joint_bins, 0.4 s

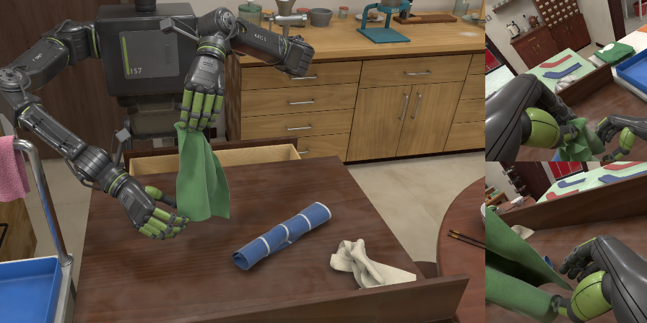R joints 87 24 -109 72 124 -4 40, 641 36 884, -2 86 -51, 100 2 0, 31, tips 15 24 124, 21 70 125, 4 70 125, -13 70 121, -28 72 109. L joints 91 32 -64 93 60 -72 54, 601 61 1084, 21 -30 -93, -96 14 -26, 0, tips 15 -36 126, 21 -51 126, 3 -50 127, -13 -47 122, -27 -49 109. Torso joints 333. Base. Camera 1383 11 1496, -82 17 -54, 20 98 1

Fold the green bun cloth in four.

128 128 128 128 128 128 128 51 128 133 128 128 122 128 128 123 128 128 123 128 128 122 128 128 128 128 128 128 128 128 0 128 128 128 128 128 128 128 128 128 128 128 128 128 128 128 128 128 128 128
